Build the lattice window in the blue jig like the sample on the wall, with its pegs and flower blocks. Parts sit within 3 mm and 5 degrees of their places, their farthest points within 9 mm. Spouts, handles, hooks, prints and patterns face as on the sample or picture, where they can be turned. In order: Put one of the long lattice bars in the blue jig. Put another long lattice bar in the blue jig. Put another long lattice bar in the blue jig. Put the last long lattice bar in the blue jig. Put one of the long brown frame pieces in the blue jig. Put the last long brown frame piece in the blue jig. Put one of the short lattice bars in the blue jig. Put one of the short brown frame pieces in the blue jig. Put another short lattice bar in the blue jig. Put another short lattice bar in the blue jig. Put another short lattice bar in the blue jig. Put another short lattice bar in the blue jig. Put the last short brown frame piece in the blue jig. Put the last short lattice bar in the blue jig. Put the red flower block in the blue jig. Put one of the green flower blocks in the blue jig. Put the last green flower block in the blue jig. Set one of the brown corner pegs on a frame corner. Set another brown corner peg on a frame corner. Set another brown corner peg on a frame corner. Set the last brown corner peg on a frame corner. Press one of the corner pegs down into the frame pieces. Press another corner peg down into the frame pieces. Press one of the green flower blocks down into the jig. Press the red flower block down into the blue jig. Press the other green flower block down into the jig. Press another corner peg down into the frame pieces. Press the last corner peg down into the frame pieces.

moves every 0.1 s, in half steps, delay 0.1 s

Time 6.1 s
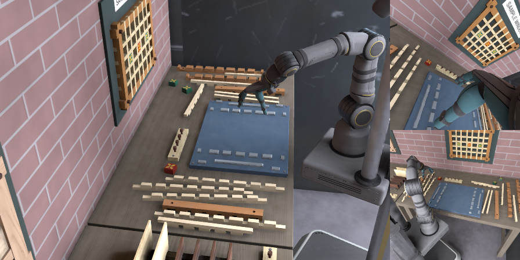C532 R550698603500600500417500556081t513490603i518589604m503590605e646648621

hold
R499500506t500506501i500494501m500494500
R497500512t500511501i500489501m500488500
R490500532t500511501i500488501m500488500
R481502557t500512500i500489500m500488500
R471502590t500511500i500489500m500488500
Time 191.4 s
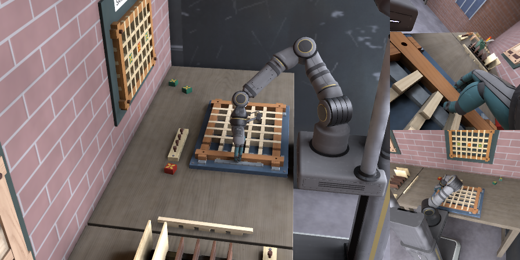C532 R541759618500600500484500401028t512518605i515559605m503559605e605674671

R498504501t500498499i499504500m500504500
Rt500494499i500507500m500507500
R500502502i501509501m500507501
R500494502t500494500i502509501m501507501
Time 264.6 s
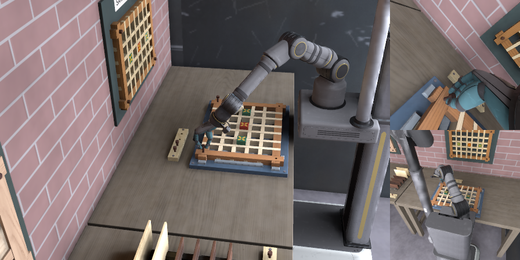C532 R507751623500600501401500517011t512528604i518551605m503552605e590662655

Rt500497500i500503500m500503500
Rt500496500i500503500m500503500
Rt500497500i500503500m500503500
Ri500503500
Rt501499500
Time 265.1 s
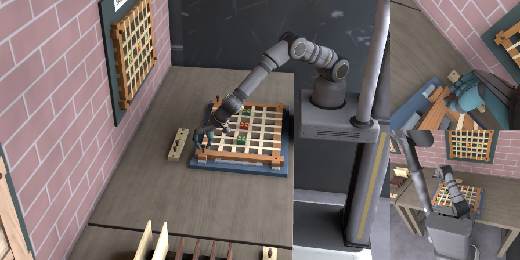C532 R507751623500600501401500517018t512524604i518554605m503556605e590662655

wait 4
R500498500
R500492500
R500482502
R497468503
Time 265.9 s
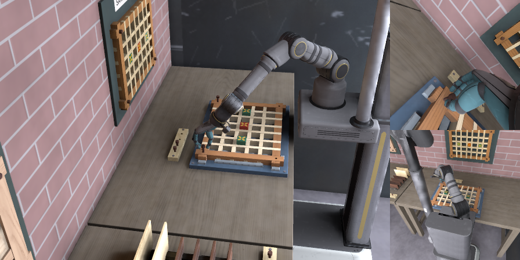C532 R507750623500600501401500517019t513524604i518555605m503556605e590661656

R494456509t500499501i500501501
R479458519
R461470533t500499500i500501500
R439496553
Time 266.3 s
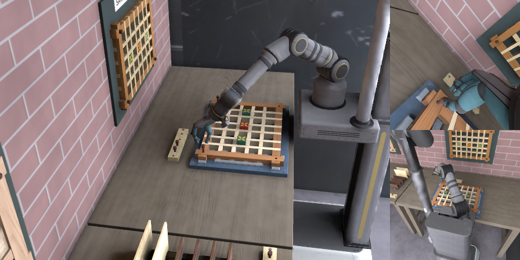C532 R504743625500600501401500517020t513523605i518556606m503556605e590659658

R421520567498500500500
R409540576
R406552579
R413548575
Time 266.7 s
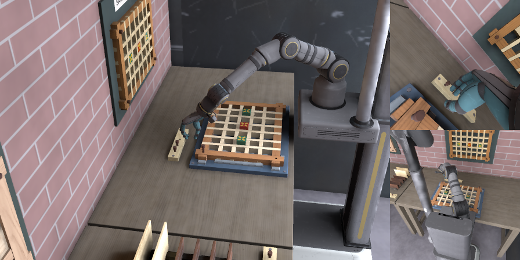C532 R493747634501600500401501517021t513523604i518556605m503556605e584665662

R426536564
R447522546
R468510529
hold
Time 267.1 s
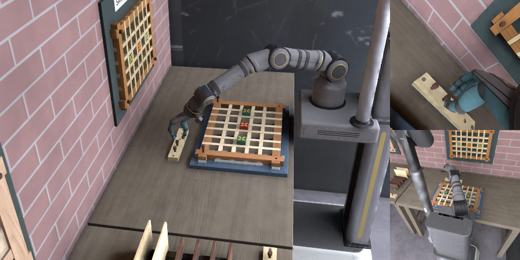C532 R481752643501600500401501517021t513523604i518556605m503556605e577678667

R494502507
hold
hold
hold
R500510500
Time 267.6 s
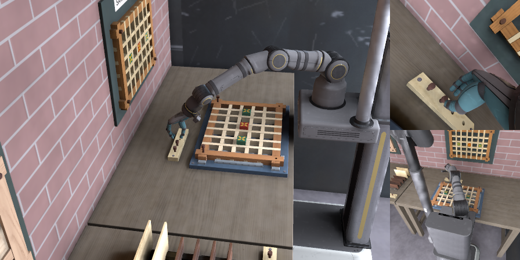C532 R480753645500600500401500517021t513523604i518556605m503556605e576680668

R500520500500500502500
R500530500
R500534500t500502500i500498500m500497500
R500530500t500505500i500496500m500495500
